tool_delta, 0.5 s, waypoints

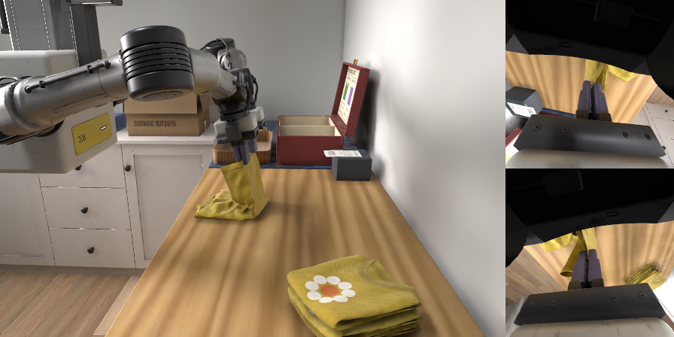R -27 273 930, 18 98 -4, 96 -19 -18, 3. L -7 273 1034, 19 98 -4, -96 19 19, 3. Base. Camera 427, 0 31 95, 100 1 0

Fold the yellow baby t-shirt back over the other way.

R500558512510500500498 L499442511491500500497 B500500500
